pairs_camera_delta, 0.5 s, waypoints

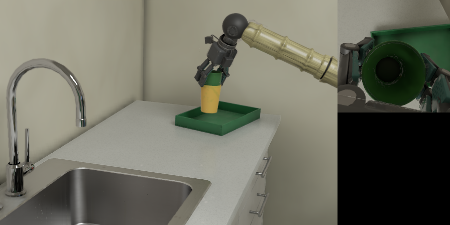R 146 -119 2010, -33 73 60, 84 -7 53, 72. Camera 598, 3 -96 -26

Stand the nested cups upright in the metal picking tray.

position x=+33 y=-20 z=+76 rotation rx=+1.9 ry=+7.4 rz=-0.2 grip=-6
